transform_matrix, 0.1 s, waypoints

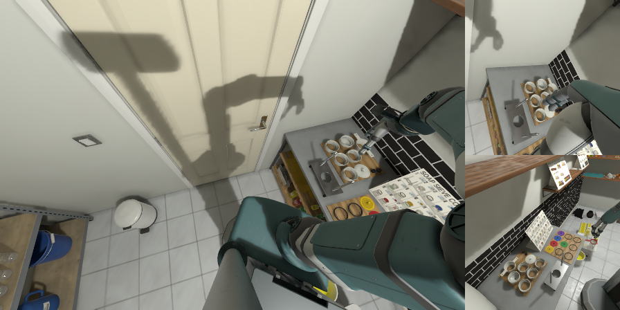R 426 -129 1442, -20 8 -98, 91 -35 -22, 96, tips 15 -12 123, 21 106 124, 4 106 125. Base. Head 22 63. Camera -6 197 1897, 42 17 -89, 37 -93 0
matrix: 0.360 0.911 -0.201 0.426 0.933 -0.352 0.076 -0.129 -0.002 -0.215 -0.977 1.442; gripper: 0.096; thumb: 0.015 -0.012 0.123; index: 0.021 0.106 0.124; middle: 0.004 0.106 0.125
base: 0.000 0.000 0.000
head: 0.377 1.099

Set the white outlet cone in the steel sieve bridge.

matrix: 0.360 0.910 -0.204 0.429 0.933 -0.352 0.077 -0.130 -0.002 -0.218 -0.976 1.440
base: 0.076 -0.006 -0.150
